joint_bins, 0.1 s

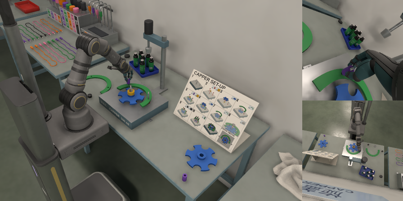R joints -5 23 11 117 2 3 -7, 504 145 134, 1 2 -100, 94 33 2, 14, tips 12 25 104, 20 52 105, 5 52 105. Torso joints 586. Base. Camera -339 -947 1082, 54 56 -63, 73 -69 1

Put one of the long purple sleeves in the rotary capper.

129 128 128 128 128 128 128 42 128 124 129 128 130 129 128 130 129 128 128 128 128
